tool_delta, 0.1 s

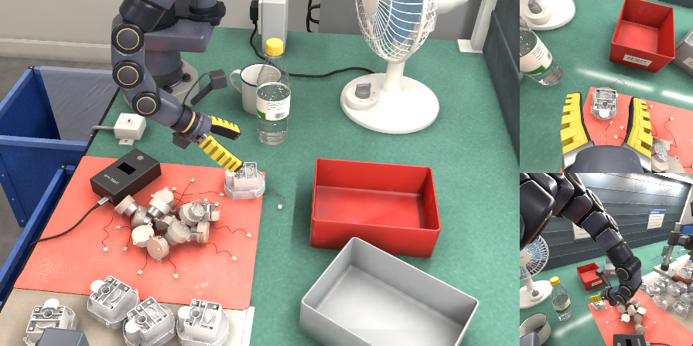R -47 625 738, 77 64 6, 7 1 -100, 61. Camera 724, 0 68 73, 100 0 0

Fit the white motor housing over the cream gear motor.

R515500473500500500499
